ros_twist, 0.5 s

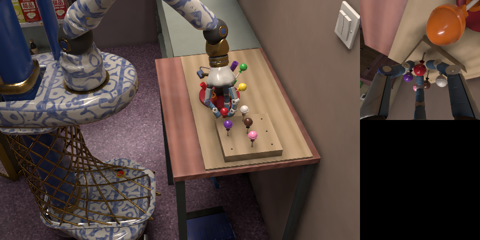R 521 -169 93, 11 -40 -91, 98 21 2, 30, tips 0 -22 147, 20 12 147, -20 11 147. Base. Camera 390 -1074 916, -1 73 -69, 100 -2 -4

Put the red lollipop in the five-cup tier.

twist: {linear: {x: 0.001, y: -0.002, z: -0.001}, angular: {x: 0.00, y: 0.00, z: 0.00}}
gripper: {position: 0.008}
thumb: {thumb_x: 0.000, thumb_y: 0.013, thumb_z: -0.003}
index: {index_x: -0.011, index_y: -0.006, index_z: -0.005}
middle: {middle_x: 0.014, middle_y: -0.008, middle_z: -0.005}
cmd_vel: {linear: {x: 0.000, y: 0.000}, angular: {z: 0.000}}
